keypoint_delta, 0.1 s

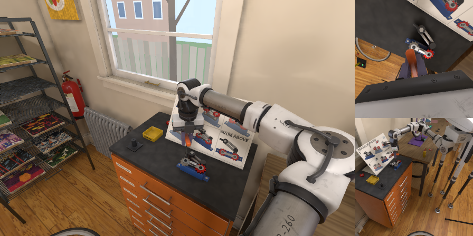R 36 434 494, -1 100 1, 99 1 14, 15. Base. Head -8 33. Camera 594, 0 55 84, 100 0 0

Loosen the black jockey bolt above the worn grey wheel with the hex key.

R500499500517500513485500488 B500500500
